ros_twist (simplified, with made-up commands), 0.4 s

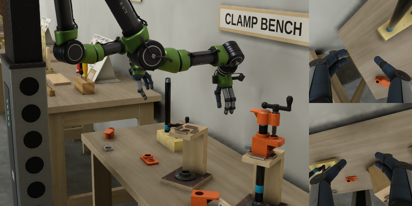R 625 -143 237, 5 0 -100, -11 -99 0, 68, tips 0 -43 146, 12 42 147, -12 42 147. L 486 307 216, 43 11 -90, -58 -73 -36, 66, tips 0 42 146, 12 -41 147, -12 -41 147. Base. Camera -356 -1674 736, 39 88 -26, 91 -41 0

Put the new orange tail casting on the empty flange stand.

right_twist: {linear: {x: -0.071, y: -0.206, z: -0.083}, angular: {x: -0.01, y: -0.07, z: -0.22}}
right_gripper: {position: 0.052}
right_thumb: {thumb_x: 0.000, thumb_y: 0.010, thumb_z: -0.002}
right_index: {index_x: 0.000, index_y: -0.012, index_z: -0.001}
right_middle: {middle_x: 0.000, middle_y: -0.012, middle_z: -0.001}
left_twist: {linear: {x: -0.119, y: 0.005, z: -0.060}, angular: {x: 0.18, y: 0.08, z: -0.33}}
left_gripper: {position: 0.040}
left_thumb: {thumb_x: 0.000, thumb_y: -0.018, thumb_z: -0.002}
left_index: {index_x: 0.000, index_y: 0.016, index_z: -0.002}
left_middle: {middle_x: 0.000, middle_y: 0.016, middle_z: -0.002}
cmd_vel: {linear: {x: 0.000, y: 0.000}, angular: {z: 0.000}}
